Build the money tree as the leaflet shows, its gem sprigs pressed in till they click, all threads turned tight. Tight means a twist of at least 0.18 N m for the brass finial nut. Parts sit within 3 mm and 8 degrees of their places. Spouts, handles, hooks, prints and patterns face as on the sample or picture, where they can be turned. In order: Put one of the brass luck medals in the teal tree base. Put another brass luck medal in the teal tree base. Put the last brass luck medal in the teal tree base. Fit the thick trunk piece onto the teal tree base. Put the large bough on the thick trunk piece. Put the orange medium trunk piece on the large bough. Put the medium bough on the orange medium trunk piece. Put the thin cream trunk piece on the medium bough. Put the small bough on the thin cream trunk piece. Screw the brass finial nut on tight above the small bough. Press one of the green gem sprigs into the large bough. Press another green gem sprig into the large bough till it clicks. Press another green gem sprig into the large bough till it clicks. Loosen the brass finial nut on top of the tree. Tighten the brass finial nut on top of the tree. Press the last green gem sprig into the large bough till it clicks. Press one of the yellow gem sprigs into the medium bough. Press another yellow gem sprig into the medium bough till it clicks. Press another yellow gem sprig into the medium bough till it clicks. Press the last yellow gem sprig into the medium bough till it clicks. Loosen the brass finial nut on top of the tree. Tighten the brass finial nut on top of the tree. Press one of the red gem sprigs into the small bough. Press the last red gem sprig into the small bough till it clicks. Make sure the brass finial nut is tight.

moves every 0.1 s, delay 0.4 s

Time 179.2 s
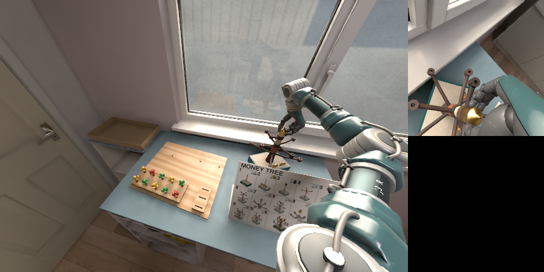C540 R600607385467594506593534483025t514527624i523567625m506568625r490542556l478542551e598562303 E470540

hold
hold
R501498498
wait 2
Rt501508498i500497499m500496498
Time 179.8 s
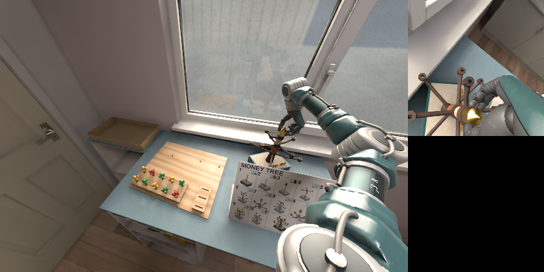C540 R600607385468594509590533473025t515527624i523566625m506568625r490543556l478542551e597563304 E470540

R501499499t501500500i500500501m500499500
R501499499500498500500t500499500i500501500m500501500
R500499499500496500500t500499500i500502500m500503500
R499499499500490500500t500499500i500503500m500503500
R499499499500482501500t500498500i500504500m500504500
R499499499500465501500m500502500
R498499500500449501500
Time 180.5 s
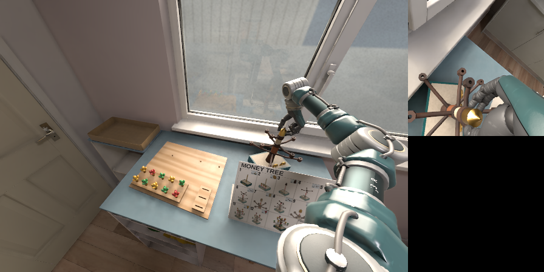C540 R600607386468594509591533475027t514525624i523567626m506568625r490543556l478542551e597563304 E470540

R498498500500443501500t500499500r500499502l500499502
R497499501500441501500r500500503l501498504
R496499501500441500500t501499500i500501500r500499504l500499503
R496499499500441500500m501501500l501499505
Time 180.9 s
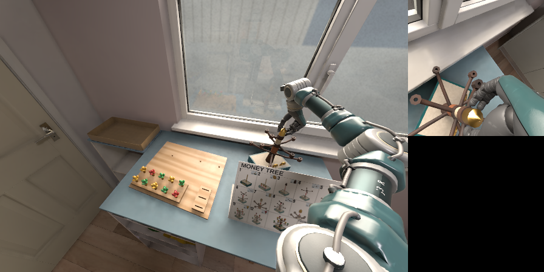C540 R600607386467594495593534513033t514523624i523571625m506572625r490543556l478542551e599562301 E470540

R495499498500441501500r501497504
R496499497500441501500r500498504l501499504
R497499497499441500500
R497499497499441500500r500500502
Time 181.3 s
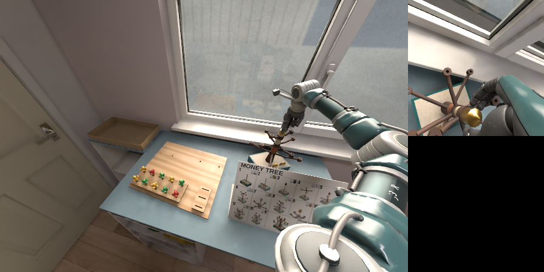C540 R599607386482594471549534580035t515522624i523571625m506572625r490542560l478540554e602560297 E470540

R496500496500440501500r500500502l500500501
R497499495500440501500e484504521
R499499494499441501500e479503523
R499498494499441501500e476502525
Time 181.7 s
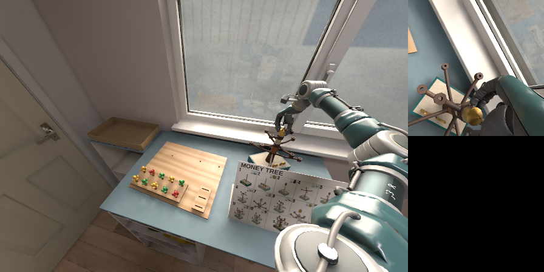C540 R599607386511594468469534589036t515522624i524572625m507573625r490540564l479539559e601560298 E470540

R499499494500440500500
R500499495500444500500
R500499495499465500500
hold
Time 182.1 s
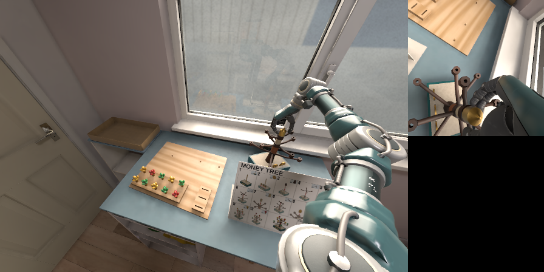C540 R599607385531594488411533532035t515522624i524572625m507573625r490540565l478539560e595562305 E470540

hold
hold
hold
hold
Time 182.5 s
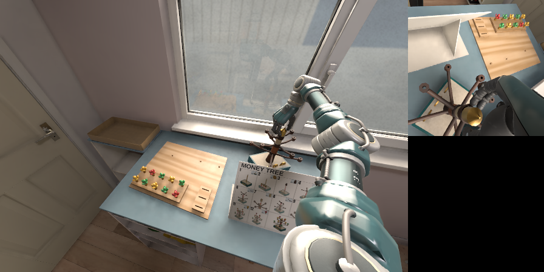C540 R600607385532594510410533472035t515522624i524572625m507573625r490540565l478539560e589563312 E470540

R497500498
hold
hold
hold
R499499496501501500500t500503500i500498500m500497500
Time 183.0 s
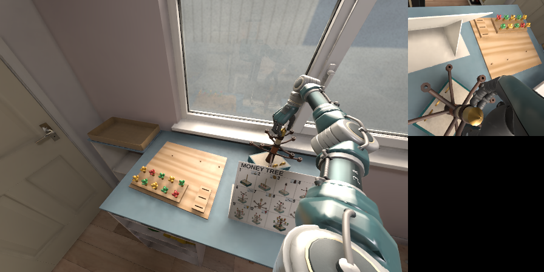C540 R600607385532594509410534472035t515522624i524572625m507573625r490540565l478539560e588563312 E470540

R499500497501504500500t500505500i500496500m500495500
R499500498500510500500i500496500
R498499498500518500500t500504500i500496500m500495500
R498499499501535499500t500505499i500498500m500498499
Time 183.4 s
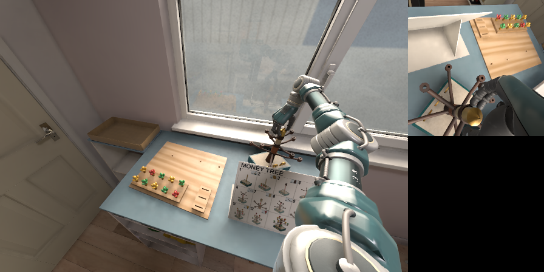C540 R599607385532594509410534472035t515522624i524572625m507573625r490540565l478539560e588563313 E470540

R499499500501550499500t502515496i499495499m499495498r500501498l501500498
R500499500501558500500t503523492i499491497m499491496r500500497
R500499500501559500500t503523493m499490496l501501497
R500499500501559499500t503524492i499488497m500487496r500500497
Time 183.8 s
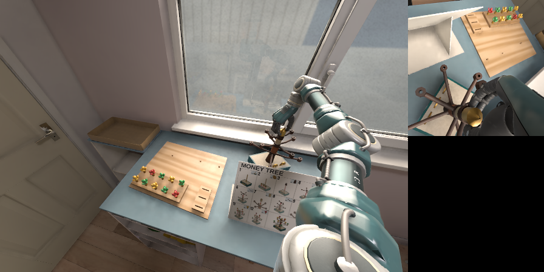C540 R599607385533594504407534487028t515525625i524568625m507568625r490540565l478539560e590563311 E470540

R500499500501560499500t503524492m500486495r500500497l501500497
R501499499501560499500i498490497m500487495l500500498
R501499499501559499500t503522493m500488496r500500497l500500498
R502499498500559499500t503520494i499492498m500489496l500500498
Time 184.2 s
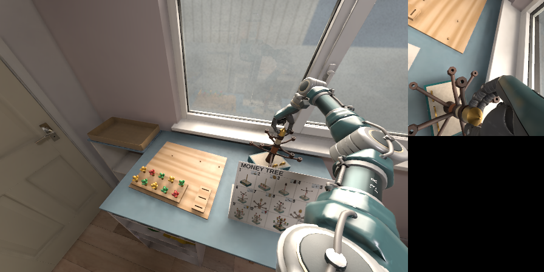C540 R599607385526594479426534558025t515528624i524567625m506568625r490540563l479539557e597562303 E470540

R502499498500559499500t503518495i499493499m500490497r500501497l500501498
R501499497500560499500t503517495i499493498l500501498
R501499497500560499500t502516496m500491497l500501498
R501499496500559499500t502514496i499494498r500501499
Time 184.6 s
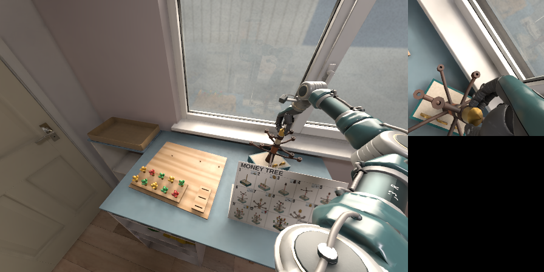C540 R599607386500594467499533594025t514528624i523566625m506568625r490540560l479540555e602560296 E470540

R501499496500559499500m500492497l500501499
R500499496500560500500t502513497r499501499
R500499496500556500500r499501499e485505520
R499499497500535500500t503514497r499502499e490500513
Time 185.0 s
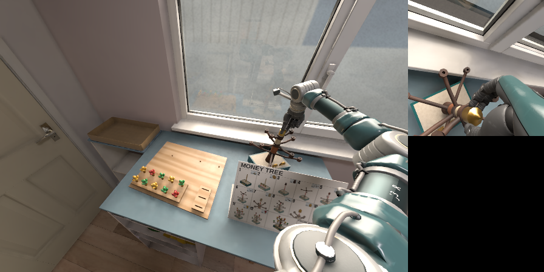C540 R599607386476594477565533568025t515528624i524567625m506568626r490541557l478541552e602560297 E470540

hold
R499499498499502500500
hold
hold
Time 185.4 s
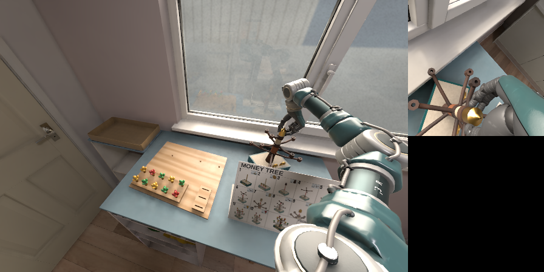C540 R600608386466594504594534493025t514527624i524567625m505568625r490542556l478542551e598563303 E470540

R500499499500498500500t502510497i499496499m501494498
R500499499500496500500t501503499i500498499m500498499
R500499499500490501500t500499500i500501500m500501500
R500499500500482501500t500499500i500501500m500502500
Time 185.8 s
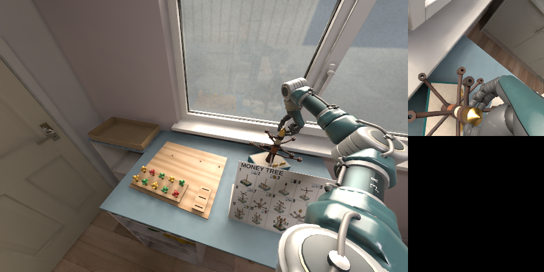C540 R600608386468594509590533473025t515528624i524567625m505568625r489543556l478542551e597562304 E470540

R499499501500465501500t500498500i500502500m500502500
R498499501500449501500t500498500i500503500m500503500
R497499499500442500500t500497500i500503500m500503500
R497498499500441500500i500501500
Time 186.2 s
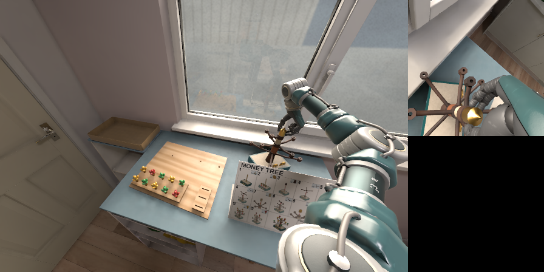C540 R600608386467594507592533480026t515526624i524567625m505568625r489543556l478542551e597562304 E470540

R496499499500441501500t500497500i500501500m500501500r500498504l501498502
R496499500500441501500r500499504l500499503
R496499499500441501500i500501501m501499500r500498507l501498506
R497499498500441500500r500500504l500500504
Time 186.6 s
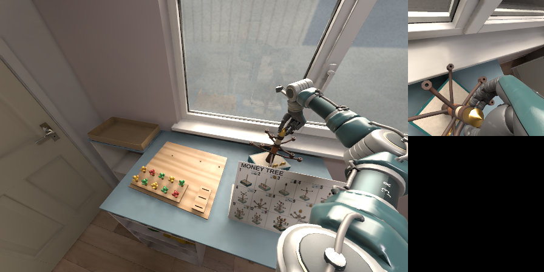C540 R599607386470594485584534542032t514524624i524570625m505572625r489543556l478542551e601560298 E470540

R497499496500441500500t501500500r500500504
R497499496499440501500r500500502l500500502
R497499496499440501500r500500502
R497500495500441500500
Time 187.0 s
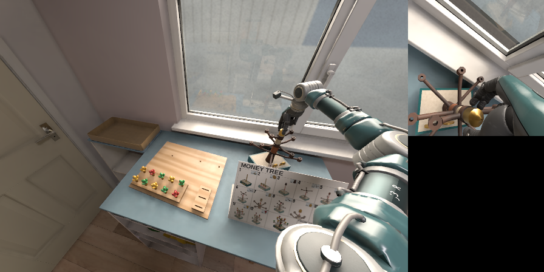C540 R598607386492594467521534592036t514522624i524571625m506573625r490541560l478540554e603559296 E470540

R498499494500441500500r500500501l501500501e482503523
R499499494499440501500r500499501
R499498494499440501500
R499500494499445500500r500499501l500499501
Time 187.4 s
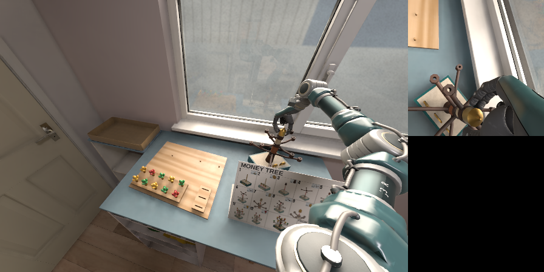C540 R599607386520594473442534574035t515521624i524572626m506572625r490541564l478540558e599562301 E470540

R500499496500465500500
hold
R500499496
hold
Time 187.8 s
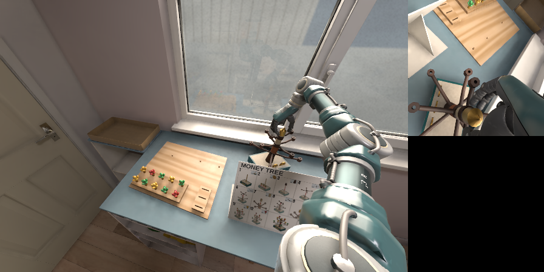C540 R599607385533594499406533501035t515521624i524572626m506572625r490540565l479540559e591563310 E470540

R498499497500500500500
hold
Rt500503500i500496500m500497500
R499500498500502500500t500505500i500494500m500495500
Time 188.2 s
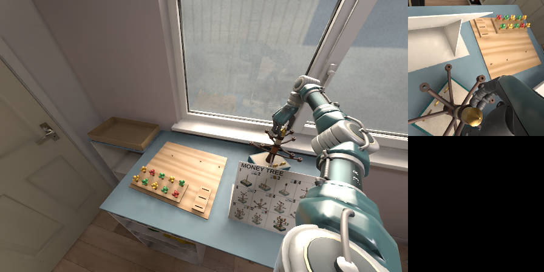C540 R599607385532594510410533472035t515521624i524572626m506572625r490540566l478539560e589563312 E470540

R499500498500504500500i500493500m500495500
R499500498500510500500t500504500i500495500m500495500
R499499498501518499500t500507499i499495499m500496499
R499499499501535499500t502524492i498487495m499489495r500501498l501501498
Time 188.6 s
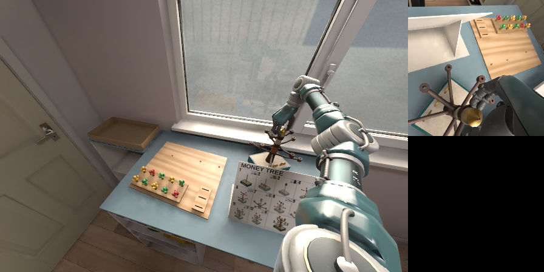C540 R599607385532594510410533472034t515522624i524571626m506571625r490540566l478539560e588563312 E470540

R500500500501551499500t504538484i497480493m499483492r500500497
R500499500501558499500t504536485i497482493l501501497
R500499500501559499500t504531488i498485495m500485494r500500497
R501499500501559499500t505533487i497484495m500483493r500500497l501500498
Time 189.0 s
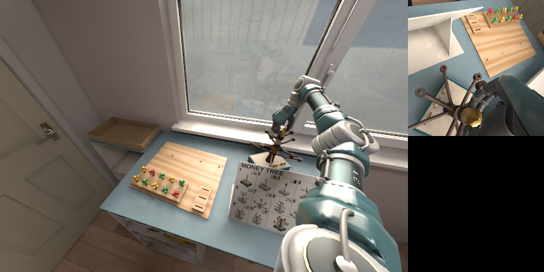C540 R599607385533594504407534486027t515525625i524566626m507567626r490540566l478539560e589563311 E470540

R501499499501559498500t505530488i498486495m500485493l500500498
R501499499500559498500t504527490i498487496m499486494r500500497l500500498
R502499498500560499500t504524492i498488496m499488495l500500498
R502499498500560499500t504522492i498489496r500501497l500501498
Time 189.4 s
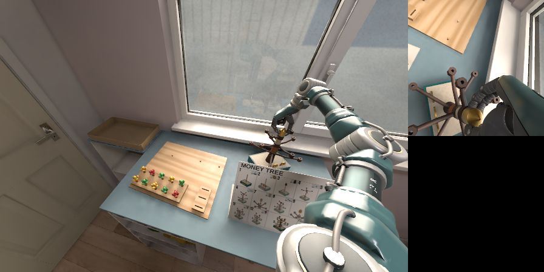C540 R599608385528594482420534550024t514527624i524564625m506567625r490540563l479540557e597563303 E470540

R502499497500559499500t504521493r500501497l500501498
R501499497500559499500t504520494i498489497l500501498
R501499496500560499500t504523492i498488496m500487495r500501498l500501498
R501499496500560499500t504526491i497486496m500486495
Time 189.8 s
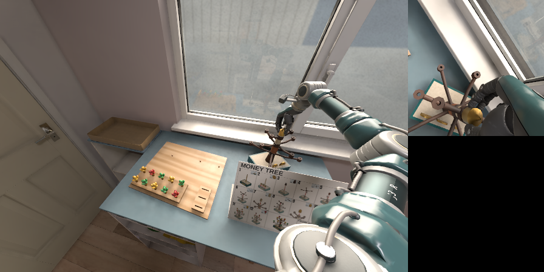C540 R599608386500594467499533594024t514527624i524565625m506568625r490540560l479540554e602560296 E470540

R500499496500559499500r500501499
R500498496500559500500t505527490m500486494r500502499
R499499496500556500500t505526491i498485495e485505520
R499499496499535500500e489500514
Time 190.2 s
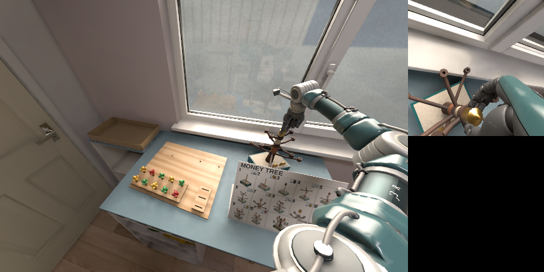C540 R599608386474594479572533560024t514527624i524565625m506568625r490541557l478541552e602560297 E470540

R499498498499513501500
R499498498500502501500
Rt505525492i498487496
hold
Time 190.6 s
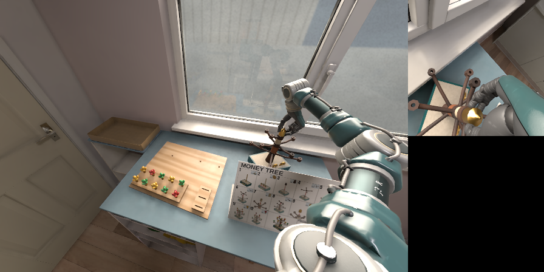C540 R600608386467594504594533493024t514527624i523565625m506567625r490543556l478542551e598563303 E470540

Rt503519494i498490497m500490496
R499499499t501506499i499497499m500496499
Rt500499500i500501500m500501500
R499499499500498500500t500499500i500501500
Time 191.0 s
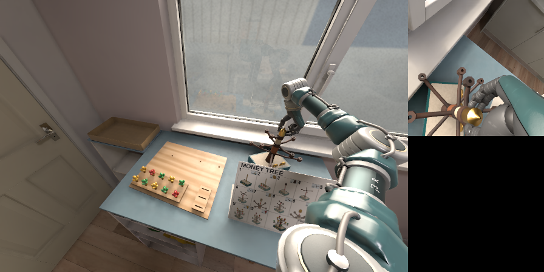C540 R600608386468594510590533473024t515527624i524565625m506567625r490543556l478542551e597562304 E470540

R499499499500495500500t500498500i500501500m500502500
R499499499500490500500t500498500i500502500m500503500
R499499499500482501500t500495500i500505500m500505500r500499501l500499501
R499499500500465501500m500505500r500499502
R498499500499450501500t501497500m500503500r500498506l501498505
R498499500499443500500m501499500r500499504l501499503
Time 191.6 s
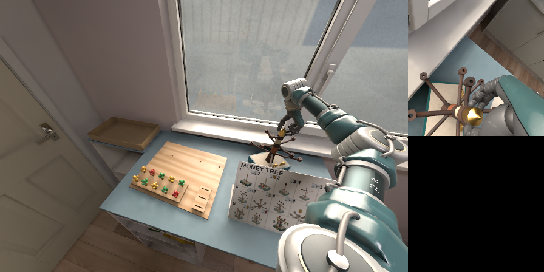C540 R600608386468594509591533477028t514526624i524568626m506569625r490543556l478542551e597562304 E470540

R498499500500441500500i499500500r500497504l501499505
R496499500500440501500r500499505l500499504
R496499499500441501500m500499500
R496499499500441501500
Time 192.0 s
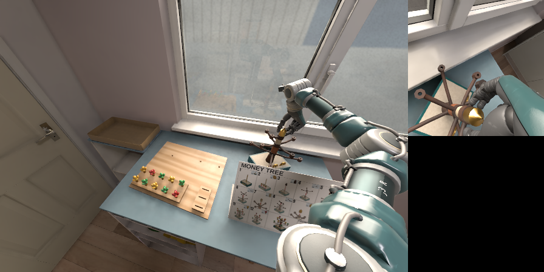C540 R599608386467594492591534522037t514521624i524572626m506574625r490542558l478540553e600561300 E470540

R497499497500441501500r500500502l501500501
R497499497500441500500
R497499496500441500500
R496499496499440501500
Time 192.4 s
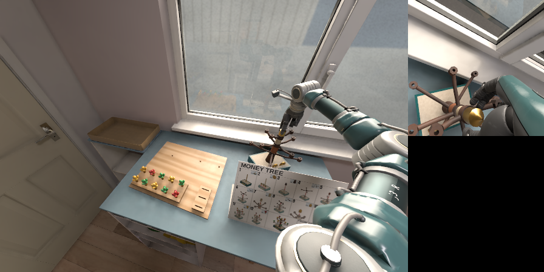C540 R598608386485594469540534585036t515521624i523572626m507572625r490540564l478539558e603559296 E470540

R497499495499440501500
R498499495499441500500e480503523
R499499494500441500500
R500498494500441501500
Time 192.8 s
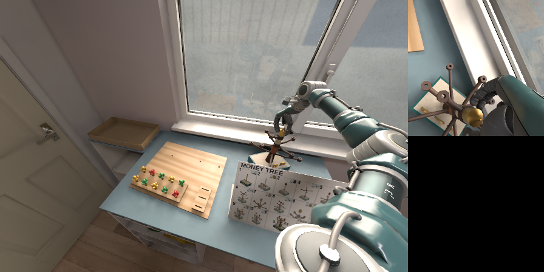C540 R599608386514594470460534585036t515521624i523572626m506572625r490540566l479539559e601561299 E470540

R500500494499445501500
R499499496499465500500
hold
R500499496500498500500
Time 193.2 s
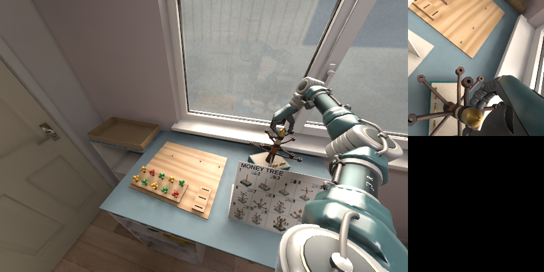C540 R599607385533594492408534522036t515521624i523572626m506572625r490540566l479539559e594563307 E470540

hold
hold
hold
hold
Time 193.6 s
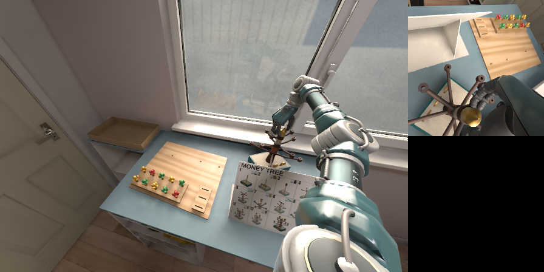C540 R599608385532594510410533472036t515521624i523572626m506572625r490540566l479539559e589563312 E470540

R499499498500502499500t500505500i500494500m500494500
R499499498500504499500t500510500i500489500m500489500
R498499498501510500500t500503500i500497500m500498500
R499499498501518500500t501510498i499496498m500496498r500501499l500501499
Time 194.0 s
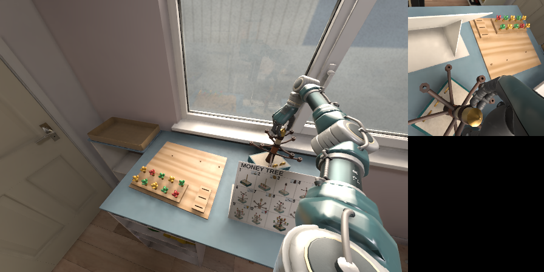C540 R599608385532594510410533472036t515521624i523572626m506572625r490540566l479539559e588563312 E470540

R500500499501533500500t503527490i498489495m499490494r500500497l500500498
R499499500501548499500t505540481i498480492m499481490l500500497
R499499500501554499500t505540481i498480493m499480491r500500497l501500497
R500499500501554499500t505541480i497479493m499478490r500500497
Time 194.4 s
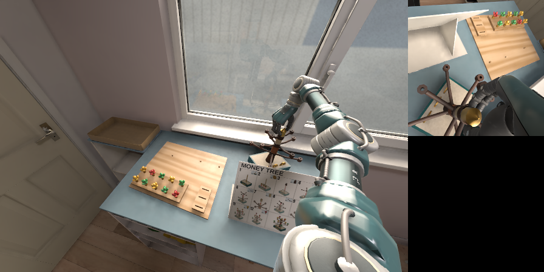C540 R599607385533594507408534479027t515525625i524567626m507567626r490540566l479539559e589563312 E470540

R499499499501544499500m499477490r500500497l501501498
R499501499501534499500r500500497l500500498
R500502499500529499500r499500497l500500498
R500502499499528499500
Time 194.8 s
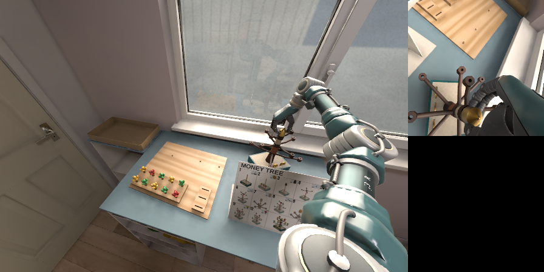C540 R599608386530594486414533538024t515528624i524565624m506568625r491540563l479539556e595563306 E470540

R500503499499528499500m499478490r500501497l500501498
R501504499499528499500
R501504499499527499500t508540481i498482494m499479491r500501498
R501504499499527499500
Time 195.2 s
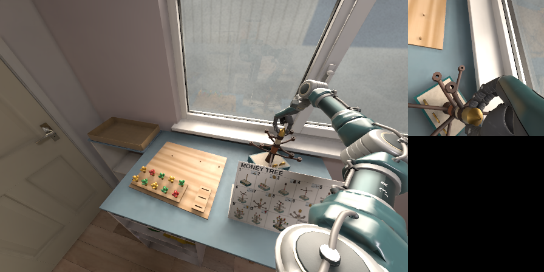C540 R599608386518595473447532579024t513528624i523565625m506568625r491540560l479539554e600561300 E470540

R501504499499528499500t509539482i498483494r499501499l500501499
R501504498498528499500
R501504498498528499500t511537483i497485495m500480492r500502499
R501504498498528499500m500481492
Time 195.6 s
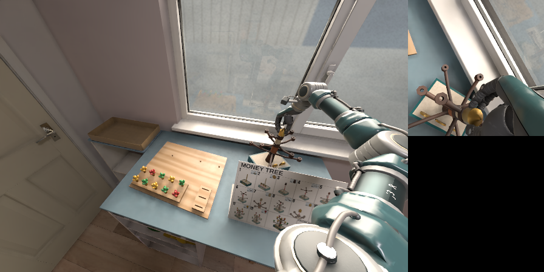C540 R599608386506595468479532592023t512528624i523564625m506567625r491541557l479540552e602560298 E470540

R501504498499528499500t511536484
R500504498499529499500
R500504497498529499500
R500504497498527499500
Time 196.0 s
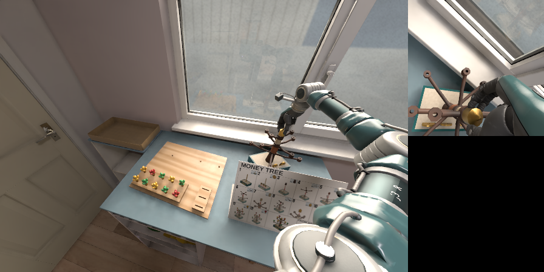C540 R599608387491595469522532592023t511528624i525564625m506567625r490542556l478541551e603559296 E470540

R500504497498520500500t513535484
R500504497498514500500
R500499499500500500500t516535485i496487495m499481492
R499499499t517535485
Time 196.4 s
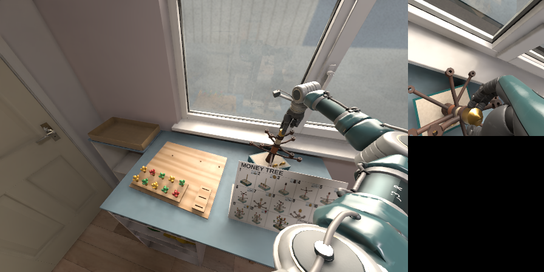C540 R599608387479595475558532575023t510528623i525563625m506568625r490543556l478541551e603559296 E470540

hold
Rm499482492
hold
Rt514536483i497485494
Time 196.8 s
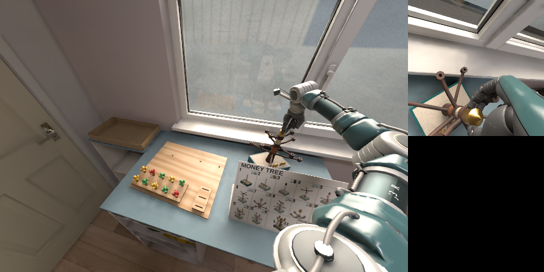C540 R600608386475595480570532564023t509527623i525563625m506567625r490543556l478541551e603560296 E470540

Rt512536484i497486495
Rt506518495i498493498m500491497
Rt499500500i500501500m500499500
R500498498t499499500m500501500
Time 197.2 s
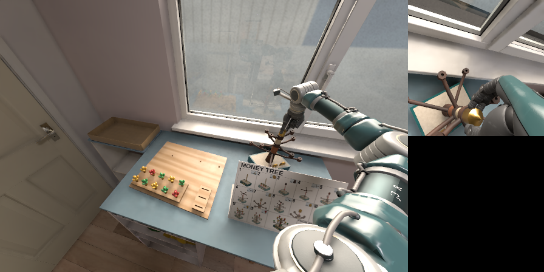C540 R599608386476595480568532566023t514527624i524563625m506567625r490543556l478541551e603559296 E470540

R500497498t500499500i500502500m500502500
R500495498t500499500i500502500m500503500
R499494497t501498500i500503500m500504500
R499494497t501491499i500509500m500509500r500498503l501498502
R499493498t501491500i500510501r500498506l500498505
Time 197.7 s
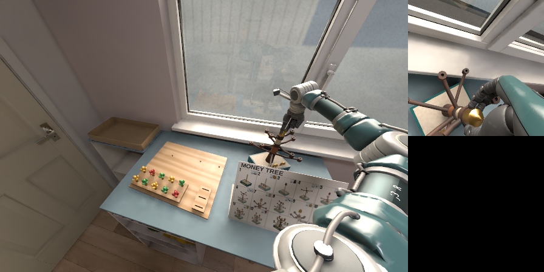C540 R599608386476595479568532566026t514525624i524564625m506567625r490543556l478541551e603559296 E470540

R499487499t500494500m500505500r500499505l500499504
R499478498i500504500r500499503l500499503
R499476498r500500502l500500502
R499481498r500500502
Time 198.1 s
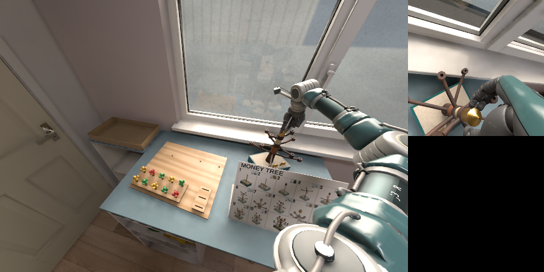C540 R599606386475595479569532565031t514523624i524567625m506571625r490543556l478541551e603559296 E470540

R499488498r500500502l500500502
Rr500500502
Rr500500502l501500502
Rr500500502
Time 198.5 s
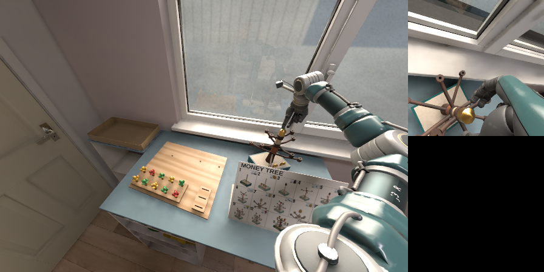C540 R599598386475595479569532565046t515516624i524576625m506577625r490540562l478539556e602559297 E470540

Rl501500502
Rt500499501i499502501m500499500l500500501
Rt500493502i497510502m499488495
Rt500483501i495520501m499475479
